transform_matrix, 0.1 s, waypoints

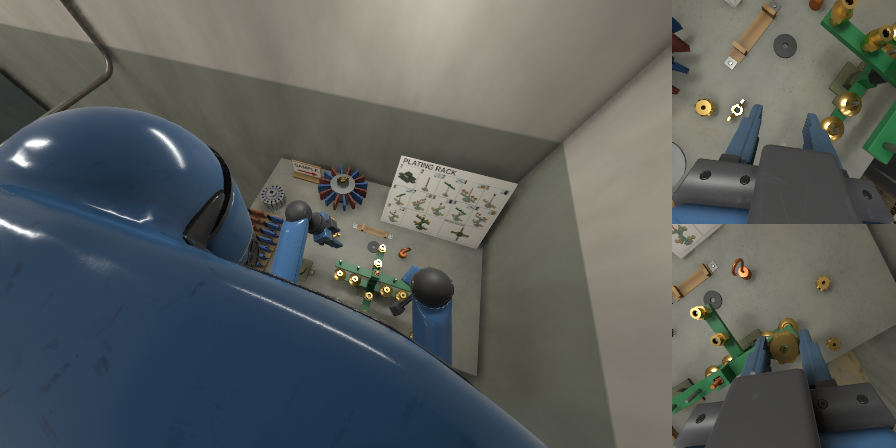R 354 -69 1088, 34 -5 -94, -13 -99 0, 36. L 374 231 1005, 33 -37 -87, -74 -67 0, 50. Base. Camera 84 36 1752, 39 27 -88, 56 -83 0
right matrix: 0.930 -0.134 0.343 0.354 -0.126 -0.991 -0.046 -0.069 0.346 0.000 -0.938 1.088; gripper: 0.036
left matrix: 0.586 -0.740 0.330 0.374 -0.643 -0.672 -0.368 0.231 0.494 0.004 -0.870 1.005; gripper: 0.050
base: 0.000 0.000 0.000

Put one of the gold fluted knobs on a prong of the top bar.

right matrix: 0.929 -0.135 0.344 0.355 -0.126 -0.991 -0.046 -0.069 0.348 0.000 -0.938 1.086; gripper: 0.024
left matrix: 0.586 -0.741 0.330 0.374 -0.643 -0.672 -0.368 0.231 0.494 0.004 -0.869 1.005
